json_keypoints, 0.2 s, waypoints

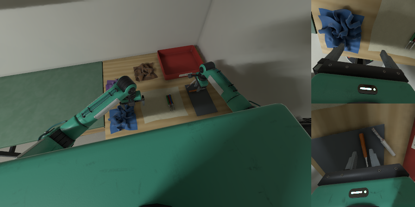R 577 -440 55, 0 0 -100, 100 0 0, 36. L 478 45 150, -1 0 -100, 0 -100 0, 110. Base. Head -12 62. Camera 118 -15 832, 45 -10 -89, -21 -98 0
{"right": {"points": [576.5, -440.6, 175.0, 548.6, -440.5, 54.9, 604.9, -440.4, 55.0]}, "left": {"points": [479.8, 44.6, 269.8, 478.4, -20.0, 149.6, 478.3, 110.0, 150.0]}, "base": [0.0, 0.0, 0.000], "head": [-0.215, 1.089]}

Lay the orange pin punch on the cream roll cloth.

{"right": {"points": [576.8, -439.4, 175.3, 548.9, -439.2, 55.3, 605.2, -439.2, 55.4]}, "base": [0.0, 0.2, 0.000]}
